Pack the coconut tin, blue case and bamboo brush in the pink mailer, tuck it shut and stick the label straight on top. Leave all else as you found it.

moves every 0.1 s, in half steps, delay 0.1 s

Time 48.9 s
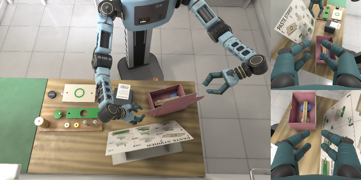C568 R507737311564574520529500404024t519480631i519520631m481520631r481480631e457711375 L590704336421557476471500596024t519520631i519480631m481480631r481520631e614701418

hold
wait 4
R510504508 L489508501
R523508512500502500500 L478516497
R541516518 L461528491
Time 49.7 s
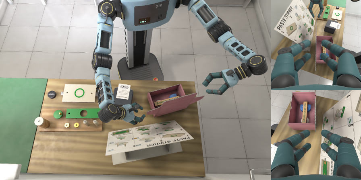C568 R508737311564574519529500404024t519480631i519520631m481520631r481480631e457711375 L589705336421557476471500596024t519520631i519480631m481480631r481520631e613701418

R554522522 L449536488
R562526523 L439544486500502500500
R566526524t500505500i500495500m500495500r500505500 L435546485
R560524522 L433548486
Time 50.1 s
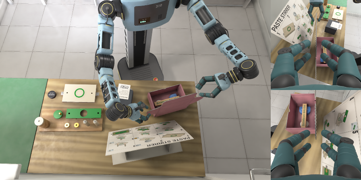C568 R516740314564574519528500404024t519480631i519520631m481520631r481480631e459715376 L581710333421557477472500596024t519520631i519480631m481480631r481520631e611704418

R549518518t500505500i500495500r500505500 L435546485500500500500t500495500i500505500m500505500r500495500
R532512513t500505500i500495500m500495500r500505500 L443540488
Rt500505500i500495500m500495500r500505500 L454532491t500495500
Rt500505500i500495500r500505500 L470522496t500495500i500505500m500505500r500495500
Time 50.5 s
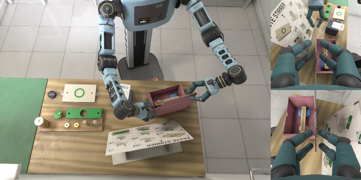C568 R524743316564574519528500404011t519487631i519514631m481514631r481486631e463717377 L572717331421557477472500596016t519516631i519484631m481484631r481516631e607708417

Rt500505500i500495500m500495500r500505500 Lt500495500i500505500m500505500r500495500
Rt500505500i500495500m500495500r500505500 L493504502t500495500m500505500r500495500
Rt500505500i500495500m500495500r500506500 Lt500495500i500505500m500505500r500495500
Rt500501500i500499500m500495500 Lt500495500i500505500m500505500r500495500
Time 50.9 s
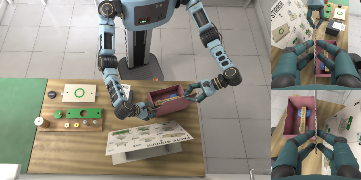C568 R524744316564574519528500404001t519492632i519509631m481509631r481492631e463718377 L569720330421557477472500596006t519510631i519488631m481489631r481511631e605710416

Rt500503498i500495498m500497498r500504498 Lt500495500i500505500m500505500r500495500
Rt500506497i500490496m500492496r500508496 Lt500499500i500501500m500501500r500497500
Rt500509495i500486493m500487493r500513493 Lt500497498i500505497m500505497r500495497
Rt500509496i500486493 Lt500494496i500510495m500510495r500491495
Lt500492496i500513494m500513494r500488494
hold
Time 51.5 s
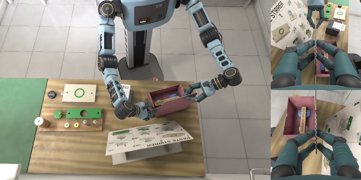C568 R524744316564574519528500404000t519493631i519507631m481508631r481493631e463718377 L569720330421557477472500596000t519507630i519492631m481492631r481507631e605710416

hold
L503496505
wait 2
L503498505494500498500
L501498509489500496500
L499500515477500494500
L498500520467500491500
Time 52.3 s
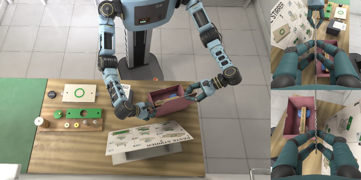C568 R524744316564574519528500404000t519493631i519507631m481508631r481493631e463718377 L569720330422557475472503596000t519506630i519492631m481493631r481507631e606711417

L496502524458500488500
L496502526454500487500
L496504526452500486500
L496506526450500486500
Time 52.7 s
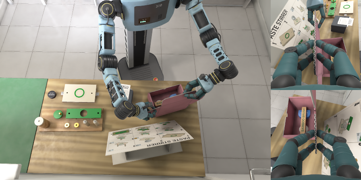C568 R524743317564574519528500404000t519493631i519507631m481508631r481494631e463718377 L568720333426555463472525593000t519506630i519491631m481493630r481508631e609719423

L496510524450500486500
L496512524450502486500e519548557
L496514524450502486500i500514493m500509495
L497516522448502485500t500496498
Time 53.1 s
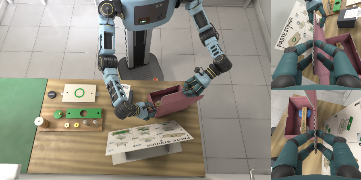C568 R524744317564574519529500404000t519493631i519507631m481508631r481494631e463718377 L568721336430549449475550583000t519505630i519490631m481494630r481508631e612728431

L497518522448500485500r500487493
L498518520448500485500
L498520518451500484500r500487494
L498520518451500484500
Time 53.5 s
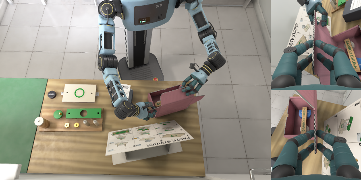C568 R524744317564574519529500404000t519493631i519507631m481508631r481494631e463718377 L567723338433539437479572566000t519505630i519490631m481493630r481508630e613735440

L499522516451500484500
L498522514448500485500r500487494
L498524512448500485500
L498524512449500483500
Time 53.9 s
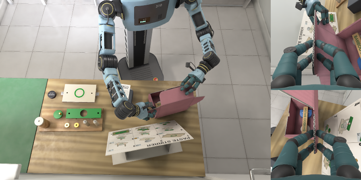C568 R524744317564574519529500404000t519493631i519507631m481508631r481494631e463718377 L566726340436526428486588545000t519505630i519490631m481493630r481508630e612741449

L499524510451500484500
L499526510451500484500
L499526508450500486500
L500526506450498486500
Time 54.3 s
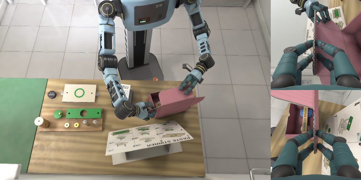C568 R524744316564574519528500404000t519493631i519507631m481508631r481494631e463718377 L566729341437512423494598520000t519505630i519490631m481493630r481508630e609745455

L501526503450498486500
L502526501449498483500
L503526499449498483500
L503526499450498486500
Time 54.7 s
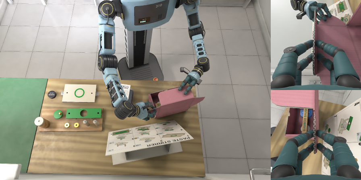C568 R524744316564574519528500404000t519493631i519507631m481508631r481494631e463717377 L566732342437496422501600494000t519505630i519491631m481493630r481508630e603750459

L503524499450498486500
L503522499454498487500t500497499i500511496m500508497r500490496
L503516499461498489500t500499500i500504499m500503499r500497499
L503512499471498493500t500501500i500499500m500499500r500501500
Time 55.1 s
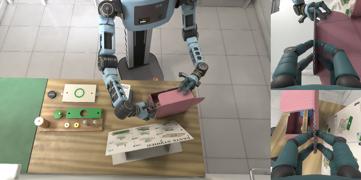C568 R524744316564574519528500404000t519493631i519507631m481508631r481494631e463717377 L566736341436481425509595469000t519505630i519490631m481493631r481508631e593753458

Lt500503500i500497500m500497500r500503500
Lt500505500i500496500m500495500r500505500
L499500504502498501500t500512501i500490499m500488500r500510500
L499496504510500501500t500511500i500491498m500489499r500509500
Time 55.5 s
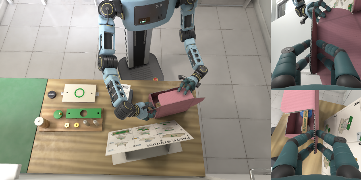C568 R524744316564574519528500404000t519493631i519507631m481508631r481494631e463717377 L566736341436475427511591460010t519509630i519483632m481488631r481512631e589754457

L499490508522500505500t500508500i500493498m500493500r500507500
L499484510533500509500t500504500m500498500
L503480511541500511500
L502476513546500513500i500503499
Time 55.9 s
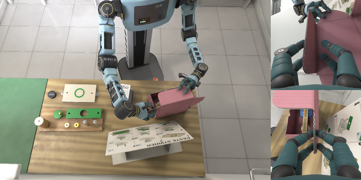C568 R524744316564574519528500404000t519493631i519507631m481508631r481494631e463718377 L566735341437483424508595471030t519519631i519473631m481480631r481520631e592754459

Ri500489494 L506474515548500514500i500504499
L510472516548500514500i500505499e583466504
L513472517547500516500i500505499e582460500
L517470518547500516500i500505500e575458497
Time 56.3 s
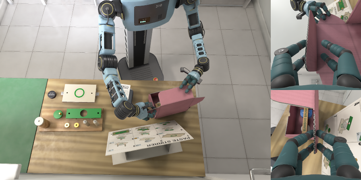C568 R524744316564574519528500404000t519493631i519507631m481508631r481494631e463717377 L567732343438498422502600496029t519520631i519475630m481480631r481520631e603750461

L525470521549500516500i500505500
L530468523549500516500
L542464525550500514500i500504500
L554462528550500514500
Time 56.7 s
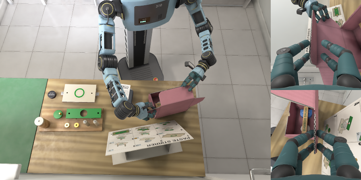C568 R524744316564574519528500404000t519493631i519507631m481508631r481494631e463717377 L571728346437513423493597522025t519520631i519479631m481480631r481520631e614744461

L562460529550500514500i500500501
L567460526550500514500i500500501
L567462520550502514500
L568468512550500514500
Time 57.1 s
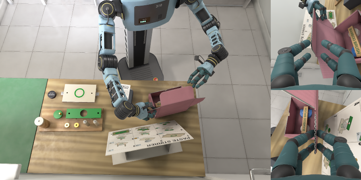C568 R524744316564574519528500404000t519493631i519508631m481508630r481494631e463717377 L580723350436528429486587547024t519520631i519480631m481480631r481520631e623737460

L565472500550500514500
L563478493550500514500
L563482489550500514500
L561486486548500514500
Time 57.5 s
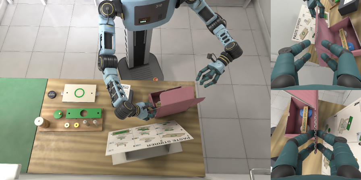C568 R524744316564574519528500404000t519493631i519508631m481508630r481494631e463717377 L591719350433541438480570569023t519520631i519480631m481480631r481520631e628729455

L556496485549498510500
L549510485551498506500
L541528484551496500500
L537542483551494498500
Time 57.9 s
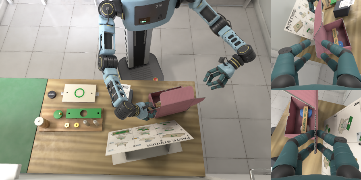C568 R524744316564574519528500404000t519493631i519508631m481508630r481494631e463717377 L600719348430552451476547585023t519520631i519480631m481480631r481520631e629721446

L532552481550494495500
L532556481551494493500
L528558480551494492500
L521560480549494491500
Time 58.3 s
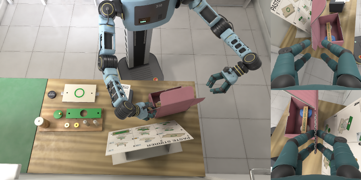C568 R524744316564574519528500404000t519493631i519508631m481508630r481494631e463717377 L605728345432564465474523594023t519520631i519480631m481480631r481520631e627715437

L499558479542494493500
L470556477532496494500
L444550477521498494500
L430542477t500496500i500506499m500505500r500495500
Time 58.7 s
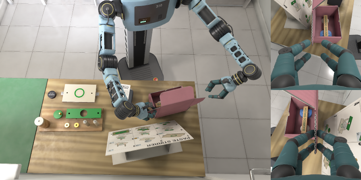C568 R524744316564574519528500404000t519493631i519508631m481508630r481494631e463718377 L605737341435573479472503596023t519520631i519480631m481480631r481520631e621709427

L428532481
L439524486t500496500i500506500m500505500r500495500
L458516493t500496500i500505500m500505500r500495500
Lt500496500i500504500m500505500r500495500
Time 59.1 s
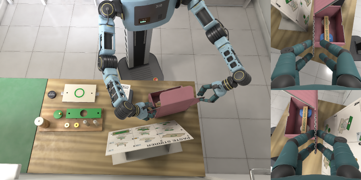C568 R524744316564574519528500404000t519493631i519507631m481508631r481494631e463718377 L595743338436574481472500596014t519516631i519486631m481485631r481515631e616711423

Lt500496500i500505500m500505500r500495500
Lt500496500i500505500m500505500r500495500
Lt500496500i500505500m500505500r500495500
Lt500496500i500505500m500505500r500495500
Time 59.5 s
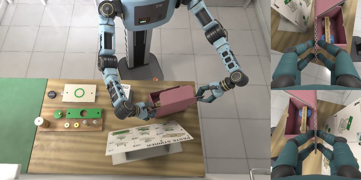C568 R524744316564574519528500404000t519493631i519507631m481508631r481494631e463718377 L593744337436574481472500596004t519511631i519491631m481490631r481510631e615712423

Lt500496500i500501500m500505500r500497500
Lt499500500i500502499m500502499r500498499
L497498503500498500500t500497499i500507497m500506497r500493497
R499498504500506500500 L497500503500494500500t500494496i500512494m500511494r500488494
R498498506500512500500 L496498505500486500500t500492496i500514493m500513493r500486493
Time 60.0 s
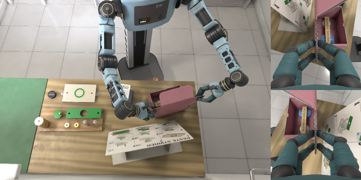C568 R524744316564574519528500404000t519493631i519507631m481508631r481494631e463717377 L593743337436574481471500596000t519508631i519493631m481492631r481508631e615712423

R499498510500524500500 L495500509500474500500i500513494
R498498512500536500500 L494498513500464500500
R499498516500544500500 L491498514499456502500e534538556
R498498518500550500500 L488498517499452502500r500488494
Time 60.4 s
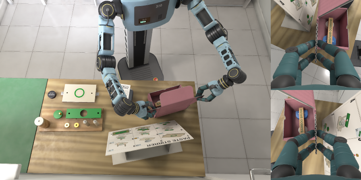C568 R524744317566575510516500401000t519493631i519507631m481508631r481494631e460722379 L593744338439575472459500591000t518508630i519494631m481493631r481507631e617716427

R499498523501552498500 L486498518499450502500
R501498523501552498500 L483498520499448502500
R504498527501552498500 L480498521499448502500
R506498527501552498500e475540538 L479498518499448502500
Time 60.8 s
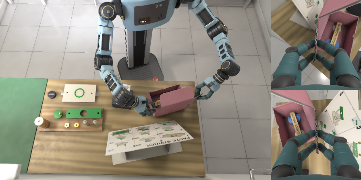C568 R524744319566575492488500401000t518493631i519508631m481509631r481494630e455731386 L591743340449574457436500577000t518508630i519494631m481492631r481506630e623721437

R508500526500554500500 L479498518499448502500
R510500527498554499500 L478498516499448502500
R513498525499552497500 L476500515499446502500m500514494r500490496
R513498523499552497500 L475500513500446500500
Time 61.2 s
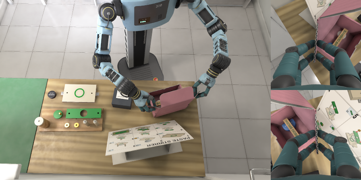C568 R525743323561575473460499408000t518494631i519508631m481508631r481494630e451737392 L589743342463574444417500556000t518508630i519494631m481492631r481506630e626724444

R516498522501552498500 L475498511500446500500
R516500522500552500500 L476498509500448500500
R518500521500554500500 L475498506497448501500
R518500521500554500500 L473498506497446501500
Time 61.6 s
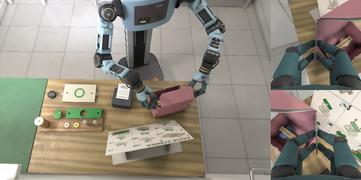C568 R526744325551575458437500423000t518494631i519508631m481508631r481494630e452741396 L586743343480575436405500530000t518508630i519494631m481492631r481506631e625727445

R519498519498554499500 L473500506498446499500
R519500519497552497500 L473500506498446499500
R518502521495552496500 L473502506494448498500e463518473
R520504523489550494500 L472504508490448499500
